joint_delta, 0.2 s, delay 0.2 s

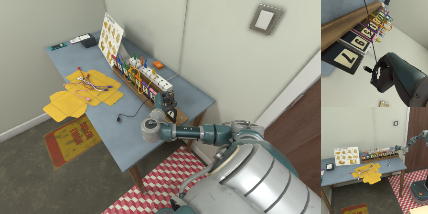R joints 8 50 -39 118 -41 -103 8, 432 -397 1005, -8 -98 -16, 100 -8 2, 0, tips 17 38 107, 19 51 108, 6 45 63, -10 43 56, -22 42 50. Torso joints 792. Base. Head -39 50. Camera 111 -53 1509, 49 -40 -77, -63 -77 0

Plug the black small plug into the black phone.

R503437488411362488461500t502509495i502492495m500500501r500500500l500500500 B500500500
